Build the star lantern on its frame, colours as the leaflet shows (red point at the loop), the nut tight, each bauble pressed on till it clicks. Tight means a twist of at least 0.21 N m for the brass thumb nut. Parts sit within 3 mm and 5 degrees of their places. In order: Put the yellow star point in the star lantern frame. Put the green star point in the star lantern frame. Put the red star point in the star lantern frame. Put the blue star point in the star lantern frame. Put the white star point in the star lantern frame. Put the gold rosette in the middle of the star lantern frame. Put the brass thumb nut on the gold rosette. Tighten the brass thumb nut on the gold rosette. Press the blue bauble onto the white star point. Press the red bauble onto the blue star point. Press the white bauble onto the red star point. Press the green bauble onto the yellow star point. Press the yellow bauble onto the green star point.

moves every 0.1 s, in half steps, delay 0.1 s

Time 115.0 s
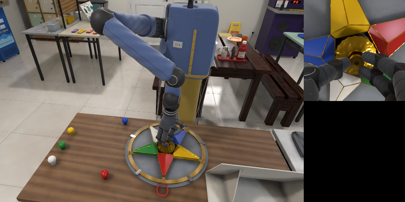C535 R521692432498600500433498426016t500482676i515522678m485519678e445556490

R503496500
R503498500
hold
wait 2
R504498499498542501500
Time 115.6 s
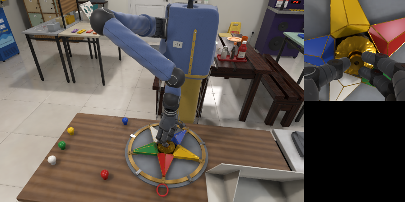C535 R521691432498600500433498426016t500481676i515522678m485519678e445556490

R506498498497584500500t500513495i500488496m500489496
R506498498497598500500t500514495i500487496
R504498499497600500500i500487495
R503498498497602500500e492534496
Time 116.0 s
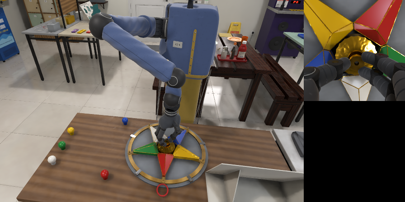C535 R521692431497600500406498466016t500482676i515522678m485518678e443562490

R503498498497602500500
R503498498497600500500
R502498496497600500500
R500498497497600500500e493530498
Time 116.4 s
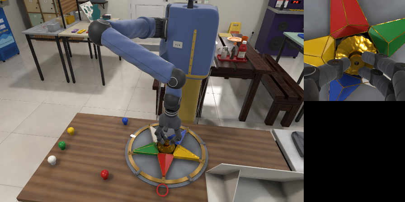C535 R522692430498600500414498550016t500482677i515522678m485518677e441569489

R500498497497598500500
R500498497497596500500
R499498498497596500500
R497498500498596501500e494526499
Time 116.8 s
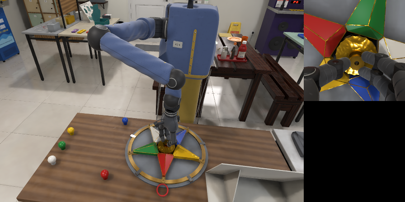C535 R521692430498600499471500596016t500482677i515522678m485518677e439575489

R498498501498594501500
R498498501497592500500
R498498501497588500500e500506500
R497498502497588500500e503484500
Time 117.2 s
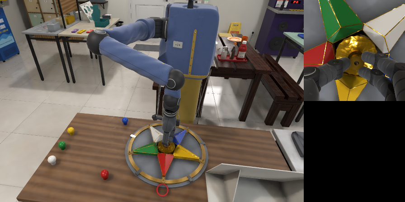C535 R520692429498600499540501592016t500482677i515522678m485518677e437580489

R500498503498592501500
R498498504499594498500e497518500
R498498504497588500500e498502501
R498498504497586500500e503486500
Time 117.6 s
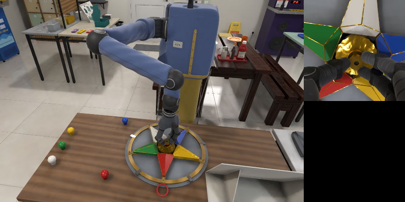C535 R520692430498600500589502545016t500482677i515522677m485518677e437580490

R499498506497590500500
R499498506497594500500e497518500
R501498504500592500500e502504499
R502498506499588498500e504488499
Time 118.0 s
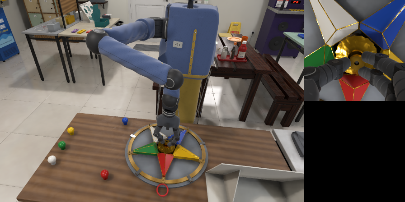C535 R519692430497600499597502478016t500482677i515522677m485518677e436580490

R502498506497588500500
R502498506497592500500e497518500
R504498505497592500500e502506499
R504498505497588500500e504486499
